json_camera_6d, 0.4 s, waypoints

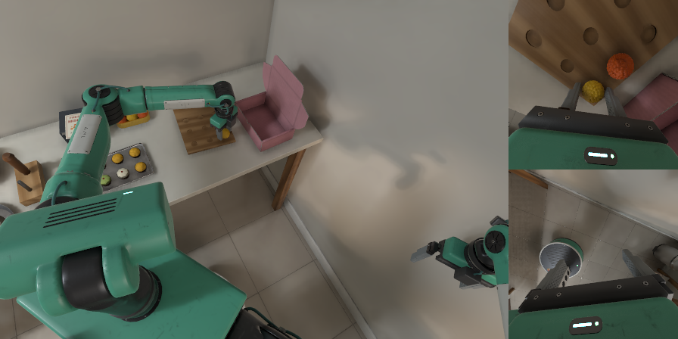R 446 242 674, -9 51 86, 86 47 -19, 110. L -121 -150 1139, -8 50 86, 58 -68 45, 48. Base. Camera 1785, 9 -51 -86
{"right": {"position": [0.446, 0.242, 0.674], "rotation": [0.499, -0.722, 0.479, 0.862, 0.470, -0.189], "gripper": 0.110}, "left": {"position": [-0.121, -0.150, 1.139], "rotation": [-0.812, -0.533, 0.238, 0.579, -0.681, 0.449], "gripper": 0.048}, "base": [0.000, 0.000, 0.000]}

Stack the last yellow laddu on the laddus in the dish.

{"right": {"position": [0.446, 0.242, 0.674], "rotation": [0.499, -0.722, 0.479, 0.862, 0.470, -0.190], "gripper": 0.110}, "left": {"position": [-0.120, -0.150, 1.139], "rotation": [-0.812, -0.533, 0.237, 0.578, -0.680, 0.450], "gripper": 0.045}, "base": [0.000, 0.000, 0.000]}
